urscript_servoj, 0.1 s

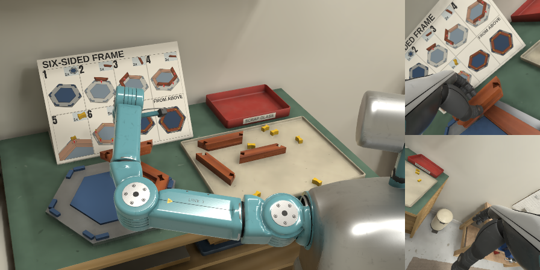R joints 165 68 -80 110 109 -115 47, 371 -333 300, 0 0 -100, 100 0 0, 96, tips 15 -12 123, 21 106 124, 4 106 125. L joints 138 88 -99 87 78 -80 20, 508 597 76, -6 -3 -100, -92 -39 6, 23, tips 16 -28 124, 21 -66 125, 5 -67 125. Torso joints 143. Base. Camera -648 448 891, 83 -4 -56, -3 -100 3
servoj([2.8877, 1.1919, -1.3887, 1.9195, 1.9086, -2.0106, 0.8163]) # right
rq_move(0) # right
set_thumb([0.015, -0.012, 0.123]) # right
set_index([0.021, 0.106, 0.124]) # right
set_middle([0.004, 0.106, 0.125]) # right
servoj([2.4009, 1.5389, -1.7264, 1.5166, 1.3658, -1.4008, 0.3527]) # left
rq_move(193) # left
set_thumb([0.016, -0.028, 0.124]) # left
set_index([0.021, -0.066, 0.125]) # left
set_middle([0.005, -0.067, 0.125]) # left
set_torso([0.143])
set_base([0.000, 0.000, 0.0000])

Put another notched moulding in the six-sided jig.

servoj([2.3730, 1.5288, -1.7052, 1.3274, 1.4130, -1.3594, 0.1557]) # left
rq_move(233) # left
set_thumb([0.017, -0.052, 0.116]) # left
set_index([0.020, -0.050, 0.120]) # left
set_middle([0.004, -0.058, 0.123]) # left
set_base([0.000, 0.000, 0.0003])
